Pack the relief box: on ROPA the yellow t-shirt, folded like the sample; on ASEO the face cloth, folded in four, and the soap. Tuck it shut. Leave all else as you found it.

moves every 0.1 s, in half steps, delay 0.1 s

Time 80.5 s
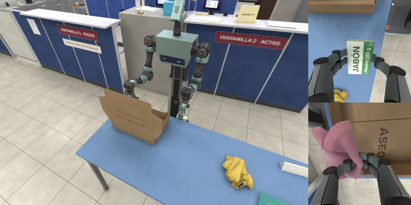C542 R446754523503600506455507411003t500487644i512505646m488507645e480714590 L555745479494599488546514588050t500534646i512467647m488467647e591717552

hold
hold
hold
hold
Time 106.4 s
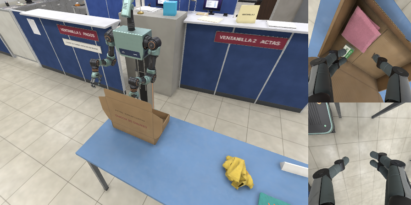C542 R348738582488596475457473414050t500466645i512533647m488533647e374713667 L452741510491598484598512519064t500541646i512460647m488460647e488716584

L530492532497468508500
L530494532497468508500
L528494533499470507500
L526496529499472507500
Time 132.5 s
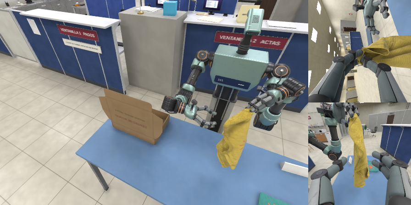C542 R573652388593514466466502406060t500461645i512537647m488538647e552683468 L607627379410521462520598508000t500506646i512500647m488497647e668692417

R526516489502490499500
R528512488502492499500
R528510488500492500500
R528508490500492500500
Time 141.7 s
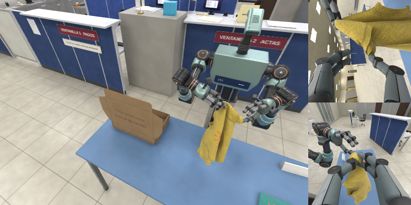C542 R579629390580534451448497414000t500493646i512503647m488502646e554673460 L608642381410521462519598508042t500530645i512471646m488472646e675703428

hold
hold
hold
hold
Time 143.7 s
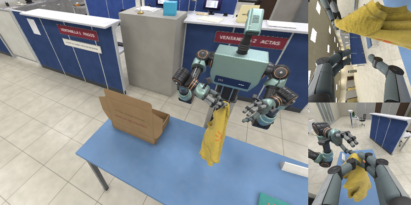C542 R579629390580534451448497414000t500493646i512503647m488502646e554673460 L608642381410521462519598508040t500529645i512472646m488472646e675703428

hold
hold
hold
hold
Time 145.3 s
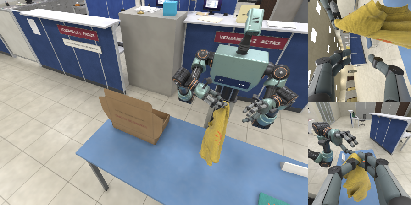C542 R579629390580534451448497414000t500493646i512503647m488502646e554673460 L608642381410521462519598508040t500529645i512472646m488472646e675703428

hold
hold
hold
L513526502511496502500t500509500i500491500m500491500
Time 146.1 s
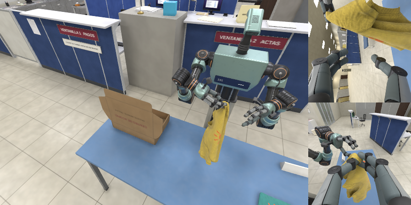C542 R579629390580534451448497414000t500493646i512503647m488502646e554673460 L612651381411525462517596522057t500538645i512463647m488464646e687707431

L527560504529494505500
L525560504529494505500
L523556505530492502500
L522554507530492502500
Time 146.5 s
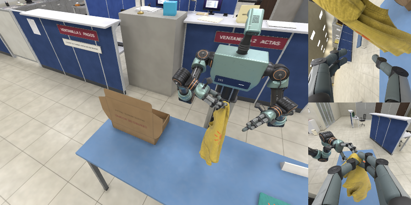C542 R579629390580534451448497414000t500493646i512503647m488502646e554673460 L618664381412531463513589544059t500539645i512462647m488462646e706709435

L516552509528494503500
L513552513529492505500
L509550514529490509500
L508548516527490510500
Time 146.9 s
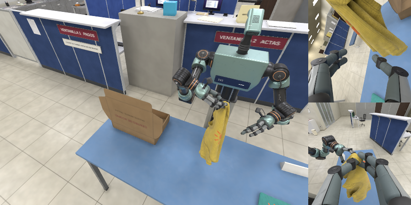C542 R579629389580534451448497414000t500493646i512503647m488502646e554673460 L622676382413536466507577563060t500539645i512462647m488462646e716709441

L508548516525490512500
L508548516525490512500
L508548516525488512500
L508546518525488512500
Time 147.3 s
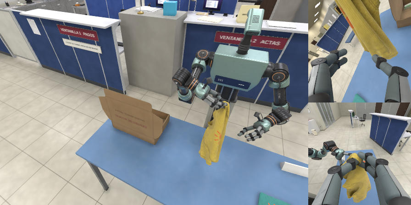C542 R579629390580534451448497414000t500493646i512503647m488502646e554673460 L623687385413536466496564577060t500539645i512462647m488462646e722710451

L508546518525488512500
L508544518525488512500
L508542518525490512500
L508542518526490514500
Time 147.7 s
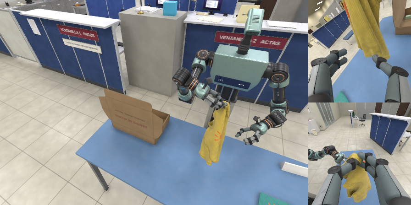C542 R579629390580534451448497414000t500493646i512503647m488502646e554673460 L625697388413534465483547587060t500539645i512462647m488462646e725711462

L508542518525488512500
L509542520527488512500
L509538520525488512500
L509536520525488512500
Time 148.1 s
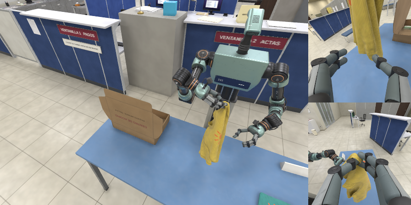C542 R579629389580534451448497414000t500493646i512503647m488502646e554673460 L627706392412532464472527592060t500539645i512462647m488462646e727710471

L509536520525490512500
L509536520525490512500
L508532518525490512500
L506520513515492507500
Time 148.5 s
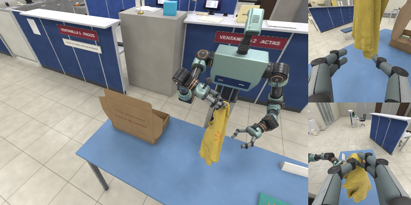C542 R579629390580534451448497414000t500493646i512503647m488502646e554673460 L628714396412531463463506593060t500539645i512462647m488462646e728709479

hold
L501498502500500500500
hold
hold
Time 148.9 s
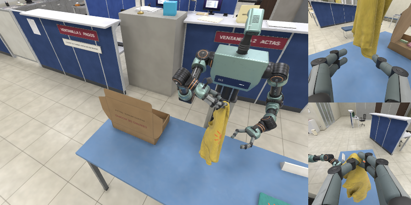C542 R579629390580534451448497414000t500493646i512503647m488502646e554673460 L629717397413531462460499592060t500539645i512462647m488462646e728709482

R499498496500506500500 L494498494500498500500
R496496489500512500500 L488498485
R494496483500514500500 L485500480498496501500
R494498481500514500500 L487502479498496501500
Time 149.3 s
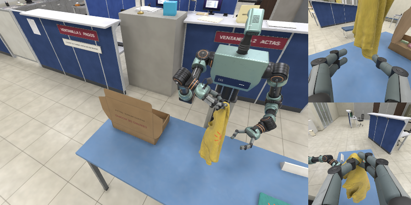C542 R579629388578534447445498417000t500493646i512503647m488502646e554674460 L628717395413531462459498591060t500539645i512462647m488462646e725710481

R494498483498514501500 L487502479
R495498485498514501500 L489502480500496500500
R497498484500514500500 L489500480
R497498484500514500500 L487500481499496503500
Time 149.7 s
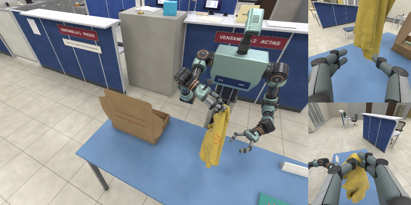C542 R577629383572534439437497423000t500493646i512503647m488502646e556674460 L625718390414530459457499590060t500539645i512462647m488462646e719713480

R494498483500514500500 L487502479498496501500
R494498483500514500500 L487502479498496501500
R494496483500514500500 L487500481500496500500
R496496482500514500500 L487500481500496500500
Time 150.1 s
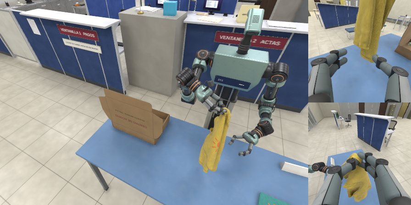C542 R576629379566534433429497430000t500493646i512503647m488502646e558674459 L622718385415529457454499589060t500539645i512462647m488462646e713715478

R496496482498514501500 L489500480500496500500
R496498482498514501500 L488500479498496501500
R496498482500514500500 L487500479498496501500
R494498483500514500500 L487502479
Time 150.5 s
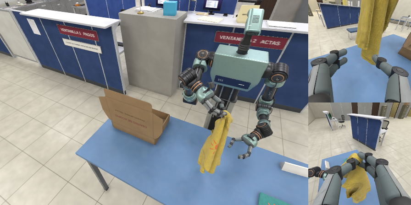C542 R575629374558534426422497437000t500493646i512503647m488501646e561675458 L619719381416529454452499588060t500539645i512462647m488462646e707716476

R494496483500514500500 L487502481500496500500
R497498484500514500500 L487502481
R497498484500514500500 L487500481499496503500
R494498483500514500500 L488500479498496501500
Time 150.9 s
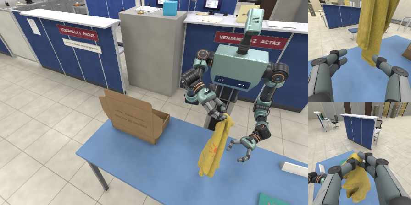C542 R573629370551534421416497445000t500493646i512503647m488501646e564674457 L616719376417528452450499586060t500539645i512462647m488462646e702717473

R496496482500512500500 L489500480498496501500
R496496482500514500500 L487500481500496500500
R494498483500514500500 L487500481500496500500
R495498485498514501500 L487500479498496501500
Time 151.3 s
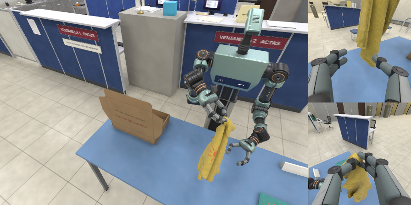C542 R572629365543534416411498454000t500493646i512503647m488501646e567674455 L614720371418528450447499585060t500539645i512462647m488462646e698718470

R494498483498514501500 L487500479498496501500
R496498482500514500500 L487500479500496500500
R496496482500514500500 L489502480500496500500
R496496482500514500500m500477486 L489502480499496503500
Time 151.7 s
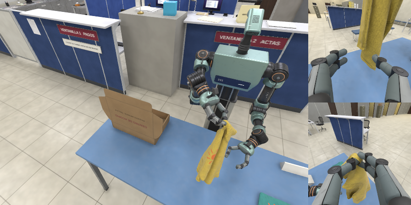C542 R570629361534534412407497463000t500493646i512503647m488501646e571674454 L611721366420527447445500584060t500539645i512462647m488462646e693718467

R496498482500514500500 L487502481499496503500
R497498484500514500500 L487498479
R495498485500514500500 L487500481500496500500
R497496484498514501500 L487500481
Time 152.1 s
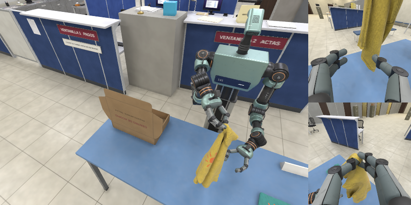C542 R569629356525534410404497472000t500493646i512503647m488501646e575673453 L608721361421526445443500582060t500539645i512462647m488462646e690717464

R497498491 L492500490
hold
hold
R502496506500500500500
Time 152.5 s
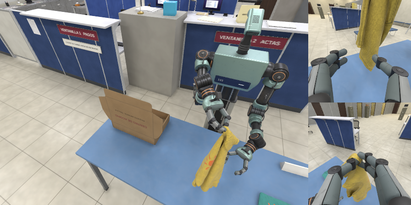C542 R568629353520534408402497478000t500493646i512503647m488501646e577672452 L606722358421526444442499581060t500539645i512462647m488462646e688717462

hold
hold
hold
hold
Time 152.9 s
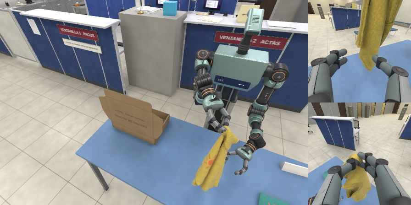C542 R568629354520534408403497478000t500493646i512503647m488501646e577672452 L606722358421526444442499581060t500539645i512462647m488462646e688717462

hold
hold
hold
hold
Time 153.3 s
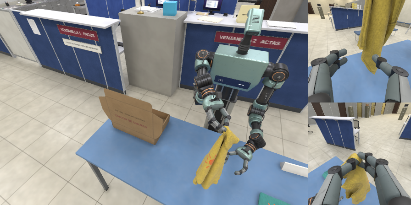C542 R568629354520534408403497478000t500493646i512503647m488501646e577672452 L606722358421526444442499581060t500539645i512462647m488462646e688717462

hold
hold
R499498503
hold
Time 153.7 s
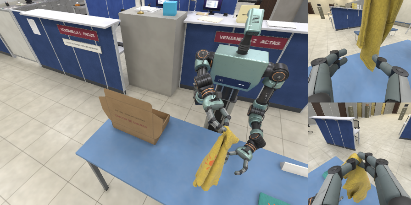C542 R568629354520534408403497478000t500493646i512503647m488501646e577672452 L606722358421526444442499581060t500539645i512462647m488462646e688717462

R499498503
hold
hold
hold
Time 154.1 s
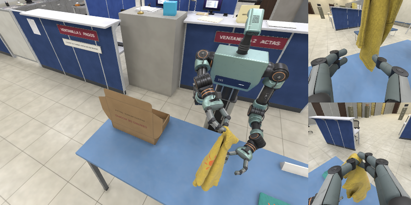C542 R568629354520534408403497478000t500493646i512503647m488501646e577672452 L606722358421526444442499581060t500539645i512462647m488462646e688717462

hold
hold
hold
hold
